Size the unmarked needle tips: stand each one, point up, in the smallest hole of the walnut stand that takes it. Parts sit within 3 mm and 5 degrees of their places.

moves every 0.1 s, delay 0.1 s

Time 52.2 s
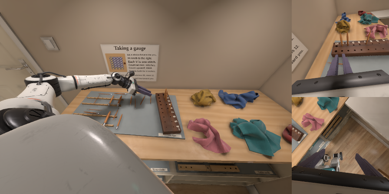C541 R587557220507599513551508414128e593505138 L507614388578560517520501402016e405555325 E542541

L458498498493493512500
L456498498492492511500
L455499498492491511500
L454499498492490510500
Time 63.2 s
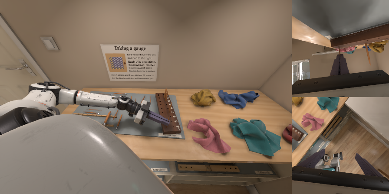C541 R587557220507599513551508414128e593505138 L531615325591534477525500597003e404562322 E542541

hold
hold
hold
hold
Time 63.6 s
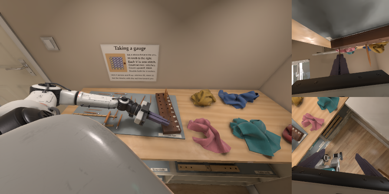C541 R587557220507599513551508414128e593505138 L531616325591534477525500597003e404563322 E542541

hold
hold
hold
hold
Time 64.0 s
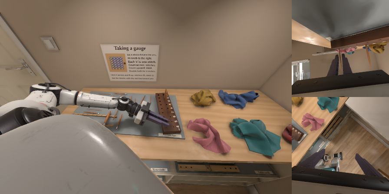C541 R587557220507599513551508414128e593505138 L531616325591534477525500597014e404563322 E542541

L494497501
L487495503
L481494505
L480492505
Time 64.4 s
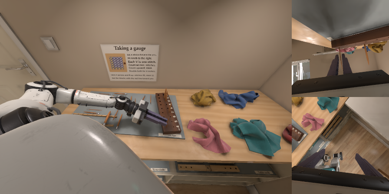C541 R587557220507599513551508414128e593505138 L527615327591534477525500597014e402560321 E542541

L486493503500501502500
L492495502500501505500
L491494503500502508500
L485494504500502512503
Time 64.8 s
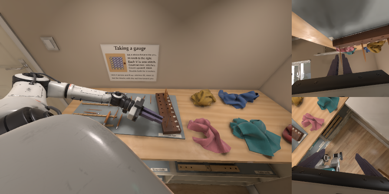C541 R587557220507599513551508414128e593505138 L521612328589539476526501597014e399551321 E542541

L481495506500502513500
L477496508501501514500
L473496509501501514500
L470497510500501513500
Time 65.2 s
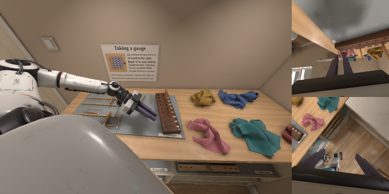C541 R587557220507599513551508414128e593505138 L512609331579556475527506596017e398540321 E542541

L468498512500501513500
L466498513501500514500
L463499513501500514500
L461500513501500513500
